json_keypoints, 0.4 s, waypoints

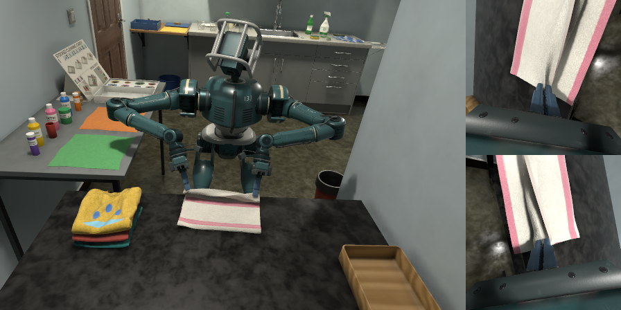R 472 -173 795, 55 33 -77, 81 1 58, 4. L 488 92 794, 58 -14 -80, -81 -1 -59, 4. Base. Camera 1429 -74 1540, -85 6 -52, 2 100 8
{"right": {"points": [406.2, -212.5, 887.7, 462.4, -173.6, 788.4, 481.8, -173.4, 802.4]}, "left": {"points": [417.8, 109.0, 890.4, 477.8, 92.1, 787.1, 497.4, 92.3, 801.4]}, "base": [0.0, 0.0, 0.000]}

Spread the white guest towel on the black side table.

{"right": {"points": [399.7, -211.8, 866.3, 460.3, -173.4, 769.6, 476.2, -173.3, 781.7]}, "left": {"points": [411.1, 109.1, 869.4, 475.3, 92.9, 768.9, 491.2, 93.0, 781.0]}}
